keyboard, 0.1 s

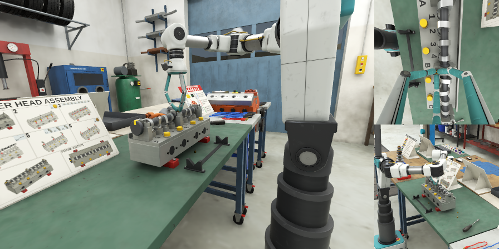R -40 112 779, 0 100 0, -47 0 88, 6, tips 0 -9 200, 7 5 199, -9 5 200. Base. Camera 1083, -1 23 97, 100 4 0

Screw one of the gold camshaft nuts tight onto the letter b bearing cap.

> x6 thumb 0 5 -3 index -9 -4 -4 middle 9 -6 -3
